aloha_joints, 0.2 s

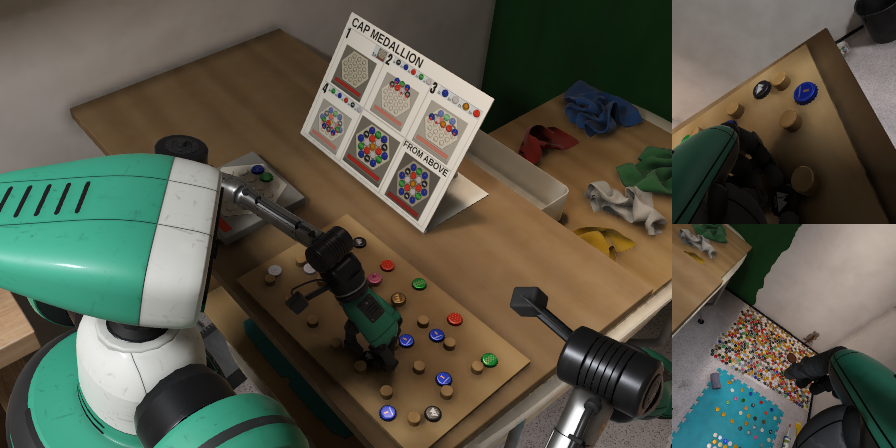R joints 34 107 13 103 106 -87 16, 409 -422 1225, 0 0 -100, 100 0 0, 96, tips 15 -12 123, 21 106 124, 4 106 125, -13 107 122, -28 104 102. L joints 82 42 -86 118 75 -54 2, 402 -18 866, -1 2 -100, -27 96 2, 13, tips 18 -27 107, 17 -65 108, 7 -44 71, -10 -40 63, -21 -39 57. Torso joints 222. Base. Camera -70 -586 1914, 41 58 -70, 82 -57 0
[1.426, 0.725, -1.493, 2.058, 1.301, -0.948, 0.031, 0.13, 0.018, -0.027, 0.107, 0.017, -0.065, 0.108, 0.007, -0.044, 0.071, -0.010, -0.040, 0.063, -0.021, -0.039, 0.057, 0.592, 1.859, 0.226, 1.792, 1.850, -1.520, 0.277, 1.00, 0.015, -0.012, 0.123, 0.021, 0.106, 0.124, 0.004, 0.106, 0.125, -0.013, 0.107, 0.122, -0.028, 0.104, 0.102, 0.222, 0.000, 0.000, 0.000]

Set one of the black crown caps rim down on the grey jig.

[1.443, 0.726, -1.477, 2.068, 1.320, -0.967, 0.038, 0.11, 0.018, -0.027, 0.107, 0.018, -0.063, 0.107, 0.007, -0.044, 0.068, -0.010, -0.040, 0.061, -0.020, -0.040, 0.055, 0.594, 1.859, 0.226, 1.792, 1.850, -1.520, 0.278, 1.00, 0.015, -0.012, 0.123, 0.021, 0.106, 0.124, 0.004, 0.106, 0.125, -0.013, 0.107, 0.122, -0.028, 0.104, 0.102, 0.222, 0.000, 0.000, 0.000]
